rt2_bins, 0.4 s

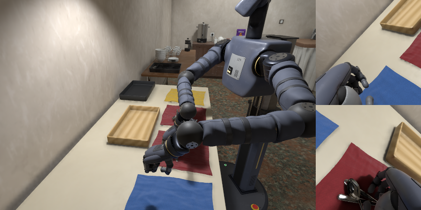R 485 186 818, -24 11 -97, 88 -40 -26, 8, tips 17 30 107, 18 63 108, 6 44 73, -10 41 64, -21 39 58. L 603 402 923, 0 0 -100, -81 59 0, 9, tips 17 -30 106, 18 -64 108, 7 -44 74, -10 -40 66, -21 -39 59. Base. Camera 685 865 1409, -16 -88 -44, -98 18 -1

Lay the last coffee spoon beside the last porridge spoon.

0 128 128 130 128 128 128 234 128 128 128 128 128 128 128 128 129 128 128 130 128 128 128 128 128 128 128 128 128 233 128 128 128 128 128 128 128 128 128 128 128 128 128 128 128 128 128 128
